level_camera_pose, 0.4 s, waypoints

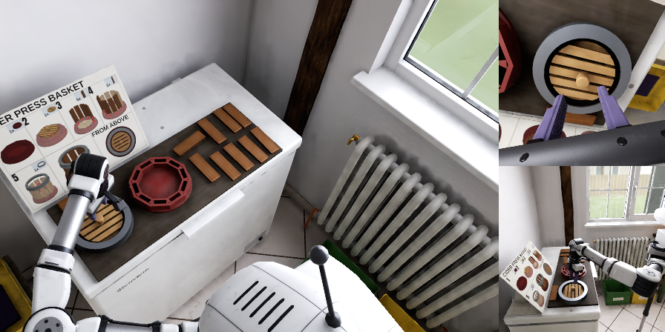R -313 1056 561, -13 99 5, -33 0 -94, 44. Base. Camera 1167, 9 82 57, 99 -11 0
R422764390487599505467500406044 B500500500

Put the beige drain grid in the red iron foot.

R420780390
